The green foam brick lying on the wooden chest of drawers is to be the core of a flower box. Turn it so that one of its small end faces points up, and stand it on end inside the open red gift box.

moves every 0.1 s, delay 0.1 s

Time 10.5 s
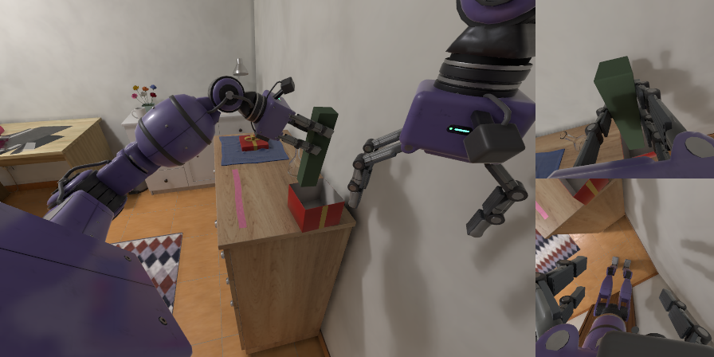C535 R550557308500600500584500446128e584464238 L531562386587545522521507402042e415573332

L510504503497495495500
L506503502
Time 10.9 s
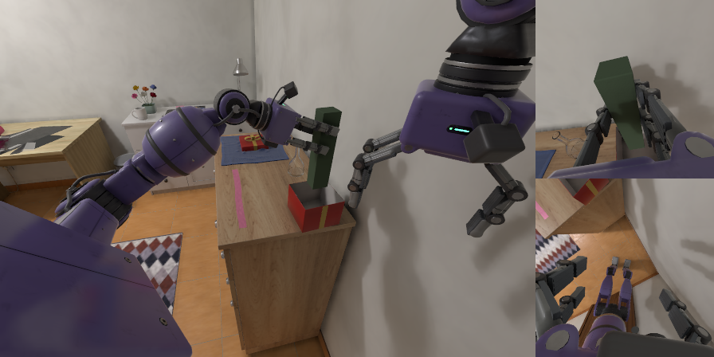C535 R550557308500600500584500446127e584464238 L535563387588539526528500404042e416577332

hold
hold
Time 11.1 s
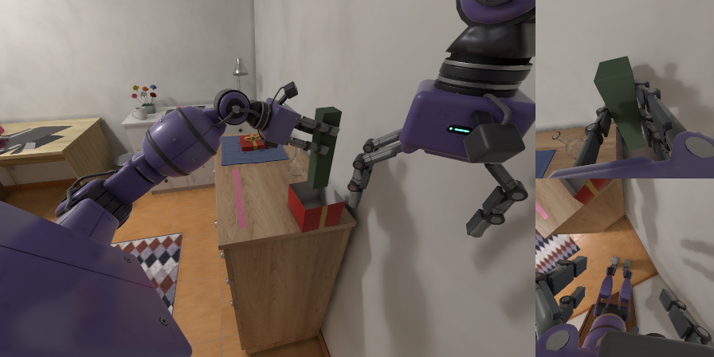C535 R550557308500600500584500446128e584464238 L535563387588539526528500404042e416577332

hold
L501508501
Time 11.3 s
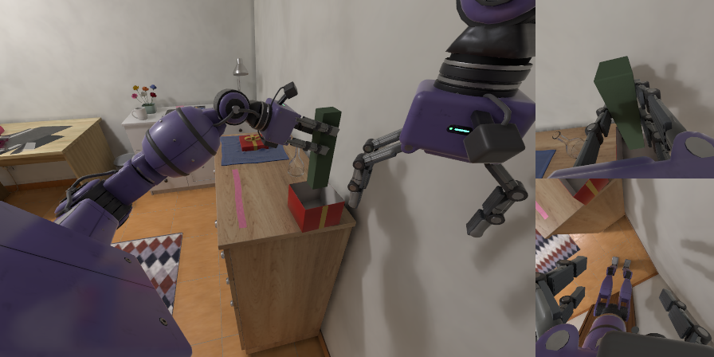C535 R550557308500600500584500446128e584464238 L535563387588539526528500404042e416577332

L501516501
L500524500
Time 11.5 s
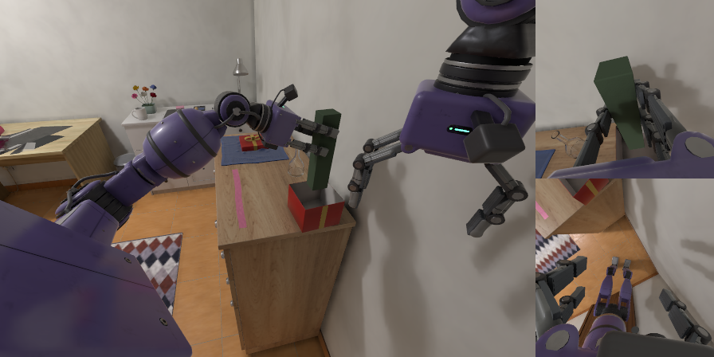C535 R550557308500600500584500446128e584464238 L535566387588539526528500404042e416578331

L500529500
L500536500
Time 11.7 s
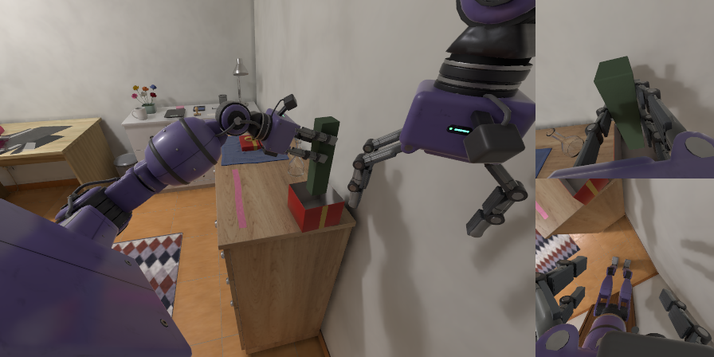C535 R550557308500600500584500446128e584464238 L535572387588539526528500404042e416581330

L500538500
L501535500
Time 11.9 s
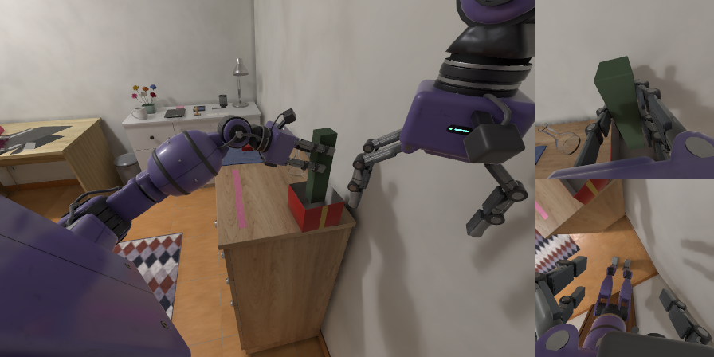C535 R550557308500600500584500446128e584464238 L535582387588539526528500404042e415587326

L500529500500500501500
L500523500
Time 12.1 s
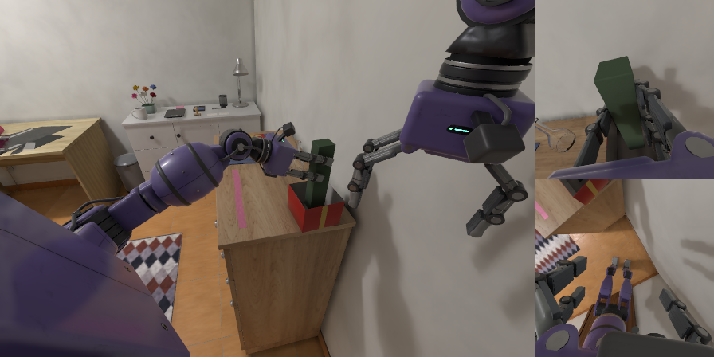C535 R550557308500600500584500446128e584464238 L536587387588539526528500404042e415588325

L500518500
L500513500
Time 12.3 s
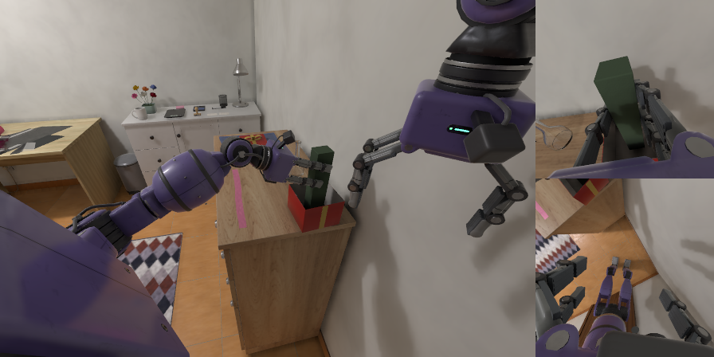C535 R550557308500600500584500446128e584464238 L536592387588539526528500404042e415591324

L500508500
L500504500
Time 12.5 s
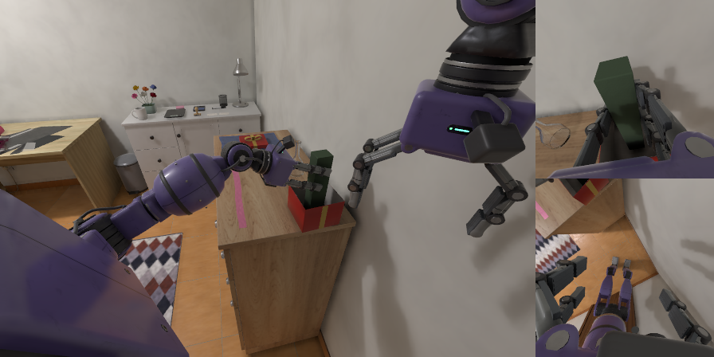C535 R550557308500600500584500446128e584464238 L536595387588539526528500404042e416592323

hold
hold
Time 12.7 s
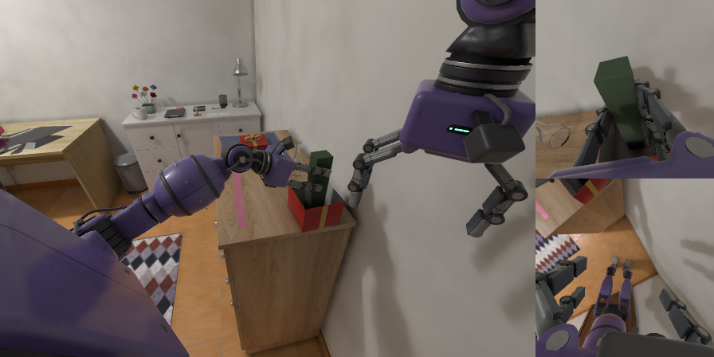C535 R550557308500600500584500446128e584464238 L536595387588539526528500404042e416592323

hold
L500500500500500500500
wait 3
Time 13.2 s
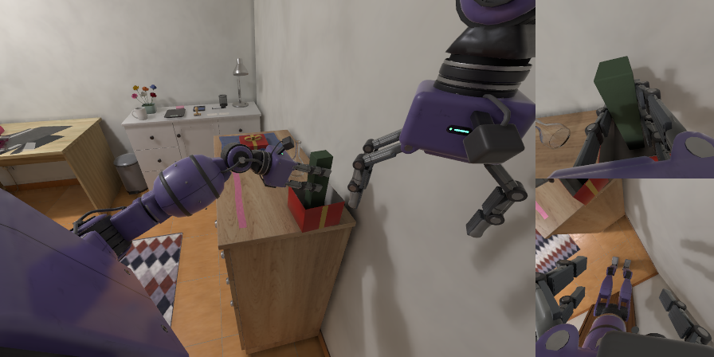C535 R550557308500600500584500446128e584464238 L535595387588539526528500404042e415592323

L500500500500500500540
L500500500500500500540
L500500500500500500540
L500500500500500500540
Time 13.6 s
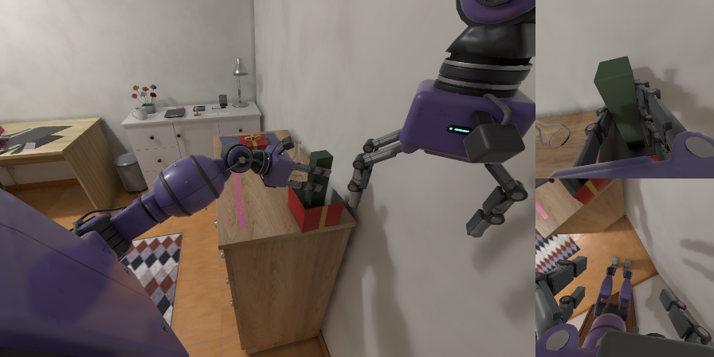C535 R550557308500600500584500446128e584464238 L535595387588539526528500404042e415592323

L500500500500500500540
L500500500500500500540
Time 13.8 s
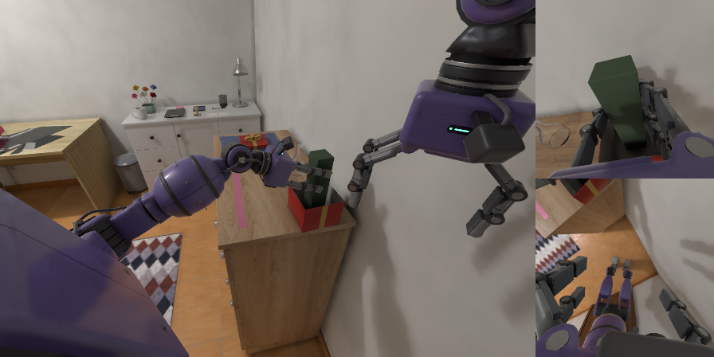C535 R550557308500600500584500446128e584464238 L535595387588539526528500404062e415592323

L500500500500500500540
L500500501500500500540
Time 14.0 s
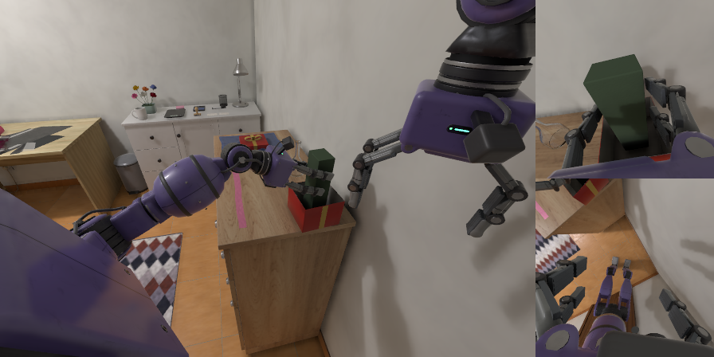C535 R550557308500600500584500446128e584464238 L535595387588539526528500404082e415592323

L500500501500500500540
L501500500500500500540
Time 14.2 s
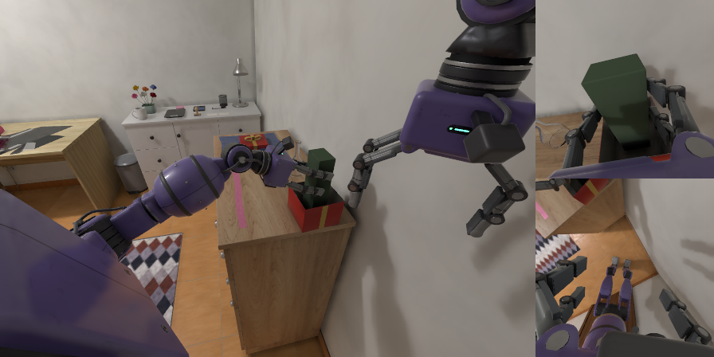C535 R550557308500600500584500446128e584464238 L535595387588539526528500404082e415592323

L500500500500500500540
L500500500500500500532
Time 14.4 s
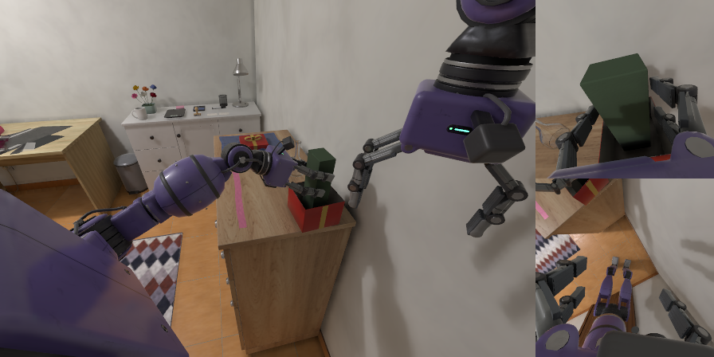C535 R550557308500600500584500446128e584464238 L536595387588539526528500404114e416592323

hold
hold
